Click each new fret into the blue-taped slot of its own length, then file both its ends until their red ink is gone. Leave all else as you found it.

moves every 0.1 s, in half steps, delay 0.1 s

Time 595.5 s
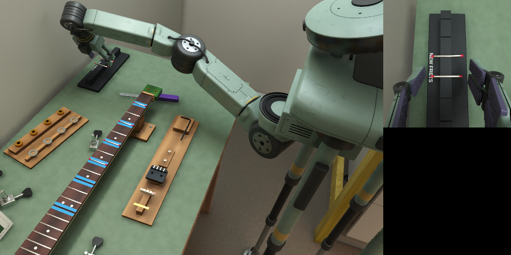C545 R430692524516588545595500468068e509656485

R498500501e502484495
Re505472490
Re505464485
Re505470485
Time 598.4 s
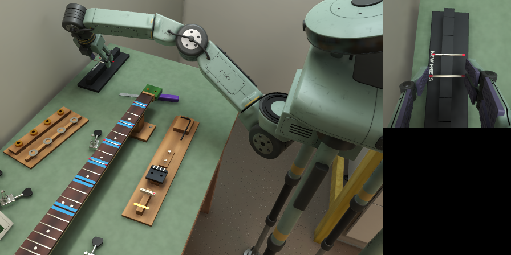C545 R430690523511588546597500478057e513641481

R506414436500438500500e573460543
R509420409500432500500e570476547
R511434390500428500500e560502553
R511448385500430500500e541524549
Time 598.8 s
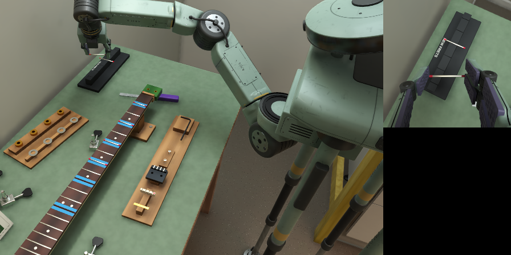C545 R432673506488588546597500525057e527636491

R512468376500430500500e526534542
R514486369499428498500e517538534
R515498371497430499500e509532524
R513502367497428499500
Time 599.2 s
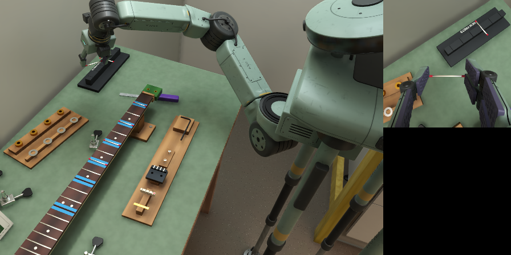C545 R434668483469587538577500564057e531641497

R514504369499430498500
R514506365499428496500
R515506367497428497500
R515504371497428497500
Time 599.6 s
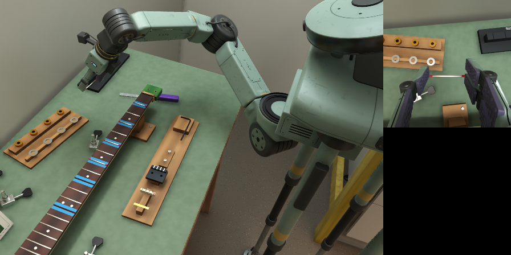C545 R438668453454587515531499595057e531645499

R515504371497428499500
R514504369499428498500e457532486
R515504371499428498500
R515504373499428498500
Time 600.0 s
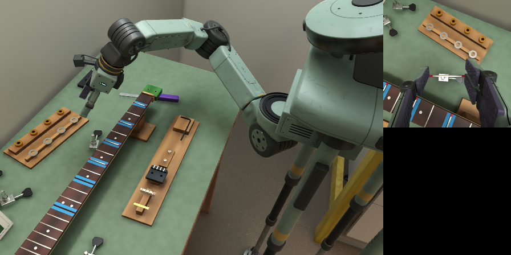C545 R441668427453588492481499598057e523651496

R518502374497428499500
R517502377497428499500
R517502372497428499500
R515504379500430500500
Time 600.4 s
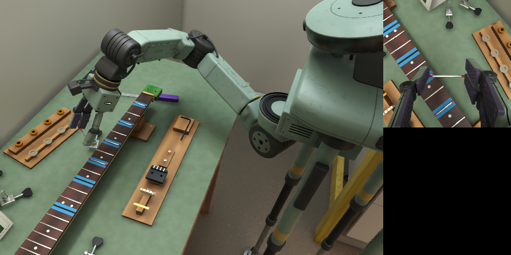C545 R444669405462588471440500580057e514654491

R517522389500432500500
R513540412500438500500
R507534449498460501500
R502514482
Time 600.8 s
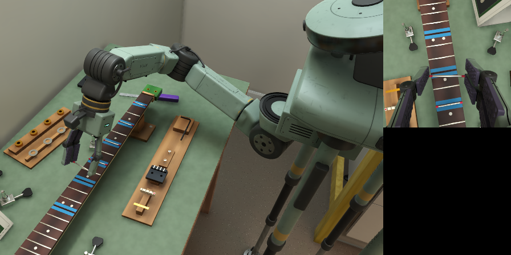C545 R447674384479588458411500545057e503660479

hold
R501498502
hold
hold
R502520499500488500500
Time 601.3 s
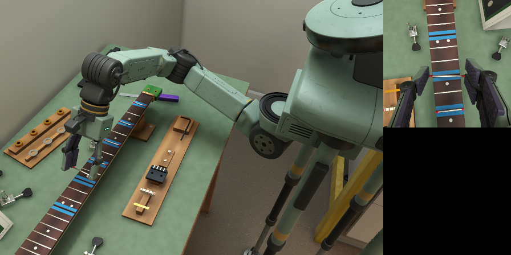C545 R447675383479588457410500543057e502662479

R501538497500478500500
R499534498500482500500
hold
hold
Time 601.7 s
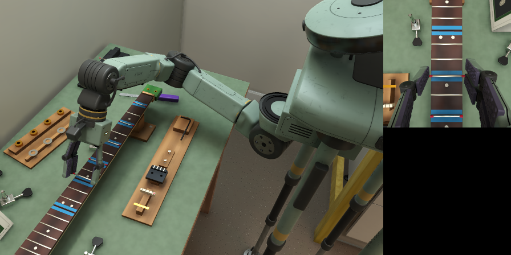C545 R447680383484588455406500533057e501666479

hold
R500500500
Re505484502
Re516458509
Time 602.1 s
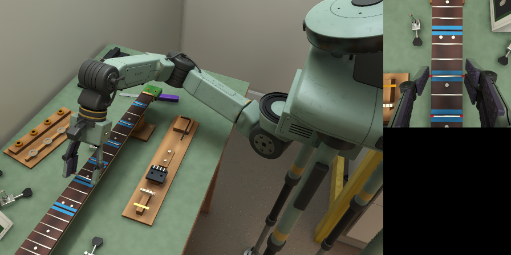C545 R447680383484588455406500533057e501666479

Re524444513
Re527438509
Re524450508
hold
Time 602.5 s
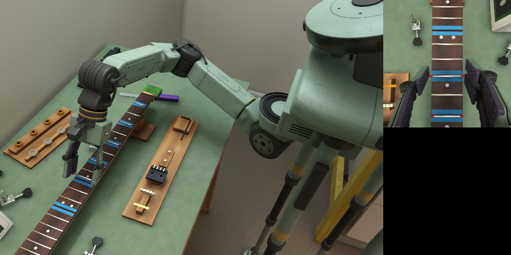C545 R447680383484588455406499533057e506654481

hold
hold
R500502500
R500506500
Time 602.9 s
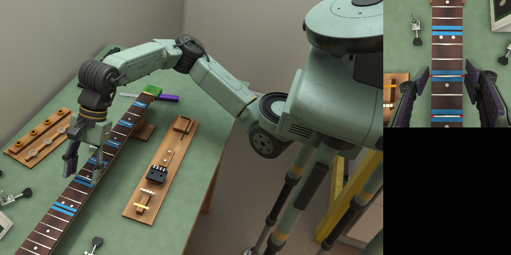C545 R447680383484588455406499533057e507653481

R500514500
R500518500
R500516500
R500512500
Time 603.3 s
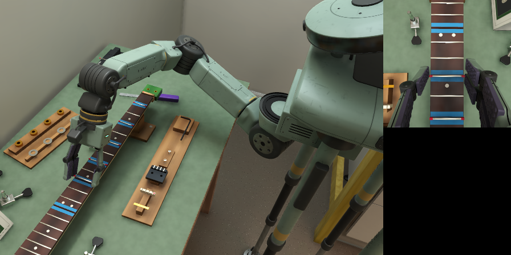C545 R447683383484588455406499533057e506654482

R500508500
hold
hold
R500502500501500497509
hold
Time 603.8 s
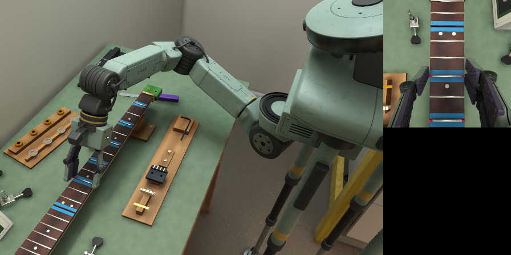C545 R447684383484588455406499533057e506655482

R500502500500500500500
hold
R500488500500502500500
R500468500500506500500
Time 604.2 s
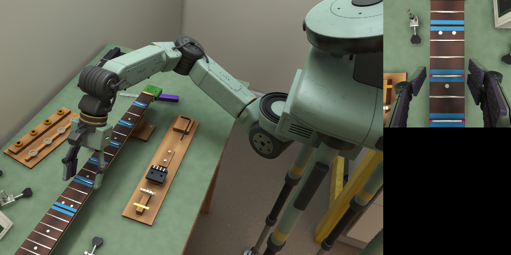C545 R447684383484588455406500533066e506655482

R498450513500520500500
R497440537500542500500e529462515
R491448574500560500500e542472534
R487474605500566500500e557482550
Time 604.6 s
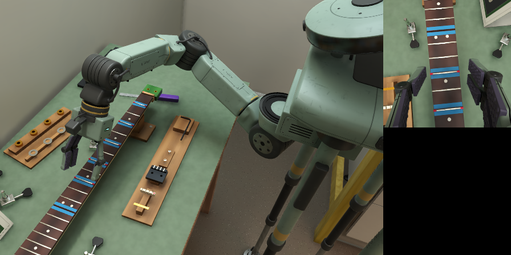C545 R447675386478588458412500547066e509649483

R484494625500570500500e557502558
R484502631500572500500e559502555
R485502627500570500500e554498544
R485502629502570499500e545502535
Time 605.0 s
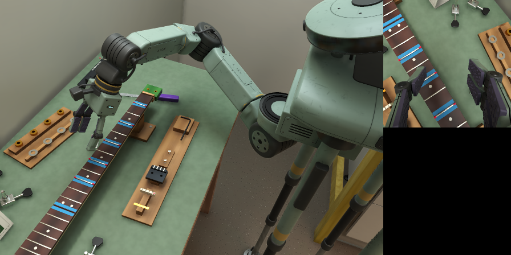C545 R444672413458588475450500586066e524648496

R486500631502570499500e543500529
R487500633502570499500e542490523
R487500633502570499500e528502519
R487502628500570500500e520504514
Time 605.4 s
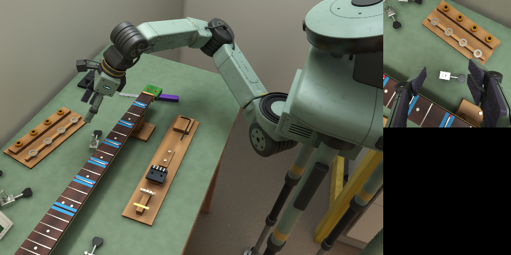C545 R441672440452588498497500600066e532648501

R486504631500572500506e520492508
R488502630502572499500e520480501
R489500632502572499500
R488504630502570499500
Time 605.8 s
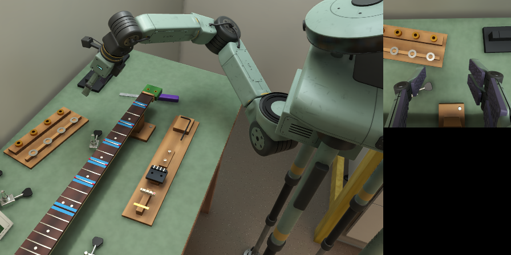C545 R439672464456588519541501591070e535647503

R487504633502570499500
R488504630500570500500
R488504630500570500500
R488510630502570499500
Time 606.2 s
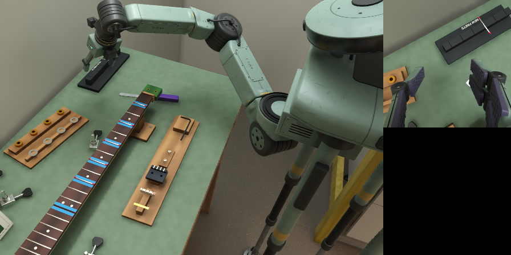C545 R437673491471588538580500560072e535643501

R487522628502570499500
R488538624503572501500
R489554610503568501500
R491564597502564499500
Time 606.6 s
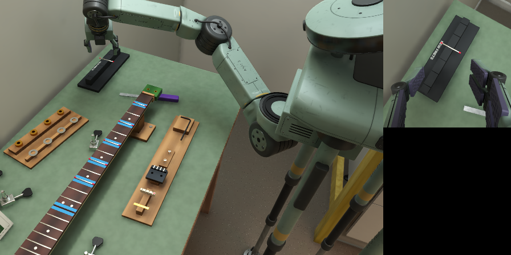C545 R435677518493588546599500514072e526645496

R494566570502554499500
R496562536502540499500
R496544512503524501500
R496522499503510501500
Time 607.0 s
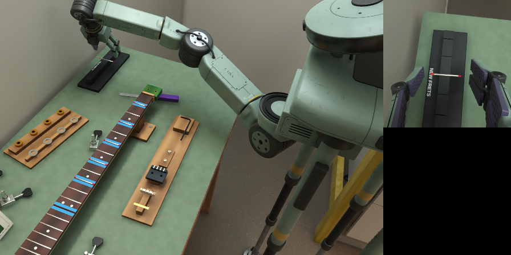C545 R434690533512588545597500474072e513654489

hold
hold
hold
hold
